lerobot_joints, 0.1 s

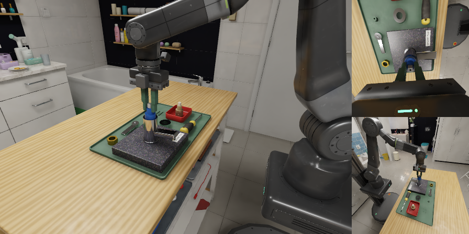R joints -19 32 79 0 69 -71, 558 103 158, 1 0 -100, -100 0 -1, 20. Torso joints 425. Base. Camera 240 570 419, 38 -80 -47, -89 -45 3
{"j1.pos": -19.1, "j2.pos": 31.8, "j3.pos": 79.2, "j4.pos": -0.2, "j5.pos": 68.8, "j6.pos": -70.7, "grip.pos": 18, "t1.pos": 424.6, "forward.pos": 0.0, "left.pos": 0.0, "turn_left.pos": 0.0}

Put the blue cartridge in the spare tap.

{"j1.pos": -19.1, "j2.pos": 33.2, "j3.pos": 80.7, "j4.pos": -0.2, "j5.pos": 66.0, "j6.pos": -70.8, "grip.pos": 0, "t1.pos": 424.3, "forward.pos": 0.0, "left.pos": 0.0, "turn_left.pos": 0.0}
